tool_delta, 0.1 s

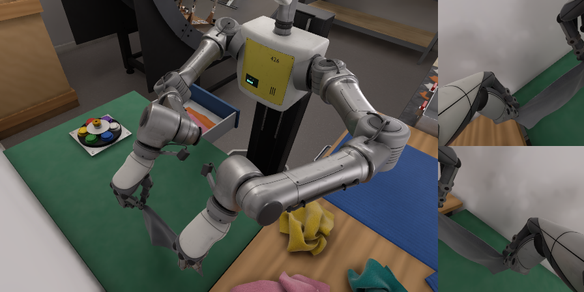R -178 605 368, -1 100 -1, -64 -2 -76, 0, tips 16 35 134, 25 49 134, 6 49 134, -11 47 60. L -27 605 237, -1 100 -1, 70 2 72, 0, tips 17 -39 135, 26 -53 135, 7 -53 135, -11 -46 60. Base. Camera 1593, 4 71 70, 100 -6 0

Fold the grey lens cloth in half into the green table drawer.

R500500501t501513496i498496498m500495498r500500500 L500500501500500500500t502482494i497508497m499506497r500501501 B499500500
